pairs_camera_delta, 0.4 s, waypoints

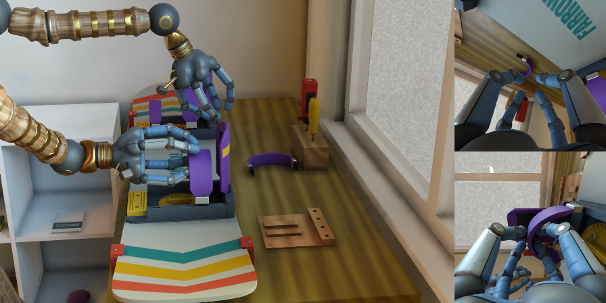R -83 6 1482, 100 -3 9, -7 39 92, 31, tips 0 -25 179, 27 0 179, 0 26 179, -26 0 179. L -30 -113 1732, 46 77 45, -89 38 25, 40, tips 0 30 179, 30 0 179, 0 -30 178, -29 0 179. Base. Camera 743, -1 -92 -38

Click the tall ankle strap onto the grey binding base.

R: position x=-43 y=+1 z=-5 rotation rx=-0.1 ry=+0.0 rz=-0.1 grip=+1 thumb thumb_x=+0 thumb_y=-1 thumb_z=+0 index index_x=-1 index_y=-2 index_z=+1 middle middle_x=+0 middle_y=+0 middle_z=+0 ring ring_x=+0 ring_y=+0 ring_z=-1 | L: position x=+0 y=+0 z=+0 grip=+1 thumb thumb_x=+0 thumb_y=+0 thumb_z=-1 index index_x=+0 index_y=+0 index_z=+0 middle middle_x=+0 middle_y=+0 middle_z=+0 ring ring_x=+0 ring_y=+0 ring_z=-1 | base forward=+0 left=+0 turn_left=+0.0
